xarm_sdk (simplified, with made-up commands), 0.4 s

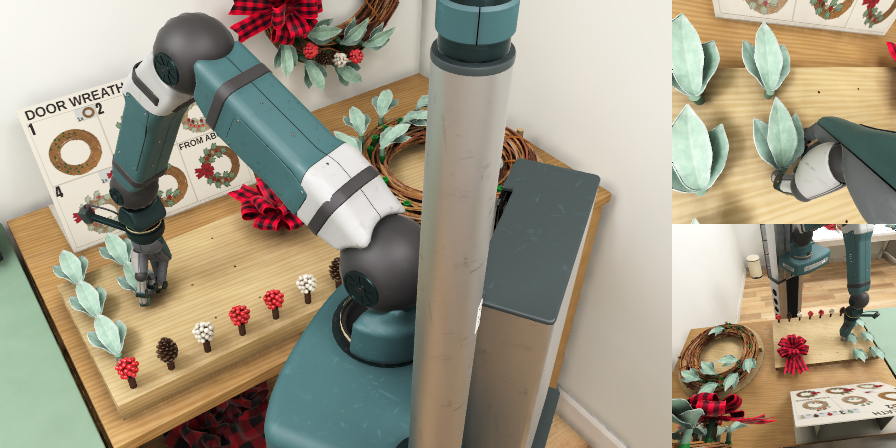R 554 -82 20, -7 60 -80, 10 -79 -60, 0, tips 16 47 121, 17 68 108, 6 43 75. Base. Camera -165 584 940, 34 -69 -64, -91 -42 -3
arm.set_servo_cartesian([554.5, -81.9, 19.9, -143.1, -0.1, 6.9])
arm.set_gripper_position(0)
arm.move_thumb(16.4, 47.3, 120.9)
arm.move_index(17.5, 68.1, 107.9)
arm.move_middle(6.3, 43.5, 74.7)
base.move(0.0, 0.0, 0.0)

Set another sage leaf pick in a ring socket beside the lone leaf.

arm.set_servo_cartesian([554.2, -81.6, 35.0, -143.0, -0.1, 6.9])
arm.move_thumb(18.3, 55.8, 116.7)
arm.move_index(17.3, 66.5, 107.4)
arm.move_middle(6.3, 43.6, 74.2)
